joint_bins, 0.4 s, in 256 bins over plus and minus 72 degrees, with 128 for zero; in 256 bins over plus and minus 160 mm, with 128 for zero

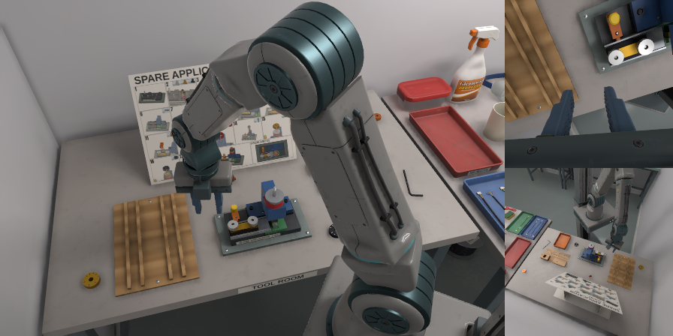R joints -4 20 -21 123 11 39 41, 451 -103 958, -1 0 -100, -91 -41 1, 34. Torso joints 538. Base. Camera 102 371 1677, 31 -62 -72, -90 -43 -2

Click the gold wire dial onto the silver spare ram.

118 145 134 112 133 127 141 96 128 128 128 128
